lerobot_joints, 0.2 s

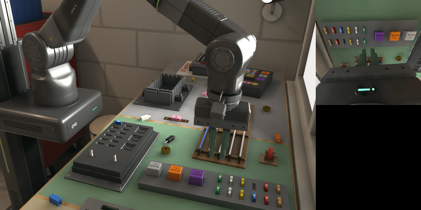R joints 13 53 64 0 63 71, 643 -200 83, -1 0 -100, -99 -10 1, 13. Torso joints 419. Base. Camera 697 -773 466, -29 85 -43, 95 33 0
{"j1.pos": 12.9, "j2.pos": 53.3, "j3.pos": 63.8, "j4.pos": 0.1, "j5.pos": 63.1, "j6.pos": 71.1, "grip.pos": 12, "t1.pos": 419.5, "forward.pos": 0.0, "left.pos": 0.0, "turn_left.pos": 0.0}

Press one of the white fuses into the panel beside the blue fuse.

{"j1.pos": 13.4, "j2.pos": 58.5, "j3.pos": 55.9, "j4.pos": 0.2, "j5.pos": 65.2, "j6.pos": 74.1, "grip.pos": 12, "t1.pos": 419.5, "forward.pos": -0.1, "left.pos": -0.1, "turn_left.pos": 0.0}
